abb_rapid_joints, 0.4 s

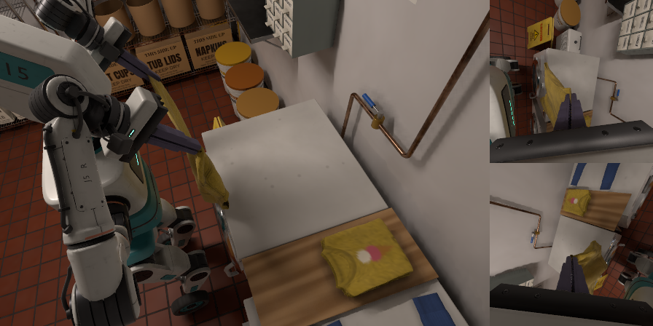R joints 160 51 -87 104 123 -109 -35, 321 -224 479, 57 7 -82, -81 -10 -57, 3. L joints 158 31 -83 104 130 -102 0, 287 90 449, 51 -6 -86, 85 17 50, 3. Torso joints 342. Base. Camera 333 -638 947, 13 57 -82, 92 -37 -11
T_ROB_R: MoveAbsJ [159.6,50.9,-86.6,104.0,122.7,-109.5,-34.6], vmax, fine, tool0;
T_ROB_R: g_MoveTo 2.7;
T_ROB_L: MoveAbsJ [158.5,31.4,-83.3,104.4,129.6,-101.9,0.2], vmax, fine, tool0;
T_ROB_L: g_MoveTo 2.6;
Set_torso [342.0];
Set_base [0.0,0.0,0.0];

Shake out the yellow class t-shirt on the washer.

T_ROB_R: g_MoveTo 3.1;
T_ROB_L: MoveAbsJ [158.5,31.4,-83.3,104.4,129.6,-101.9,0.3], vmax, fine, tool0;
T_ROB_L: g_MoveTo 0.0;
Set_base [-0.1,0.0,0.0];
